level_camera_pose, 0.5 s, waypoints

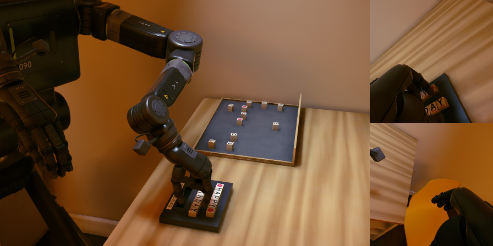R -252 375 695, 0 100 0, 81 0 -59, 96, tips 15 -12 123, 21 106 124, 4 106 125, -13 107 122, -28 104 102. L 19 567 842, 1 100 1, -97 0 25, 21, tips 15 -22 124, 15 -72 125, 6 -44 66, -10 -40 60, -21 -39 54. Base. Camera 619, 0 41 91, 100 0 0
R437594424500600500581500441096t500500500i500500500m500500500r500500500l500500500 L505642460501600501403500525021t500500500i500500500m500500500r500500500l500500500 B500500500

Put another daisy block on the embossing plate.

L512636483501600501404500527021t500501500i500499500m500501508r500500504l500500504
